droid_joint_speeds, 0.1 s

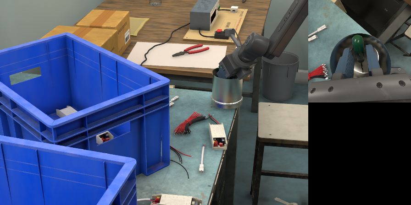R joints -4 42 111 -99 27 -43, 539 -36 97, 50 -41 -76, -64 -77 0, 27. Camera 343 1440 767, 25 -85 -46, -96 -27 -2

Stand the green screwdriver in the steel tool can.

[0.00, 0.00, 0.00, 0.00, 0.00, 0.00, 0.65]
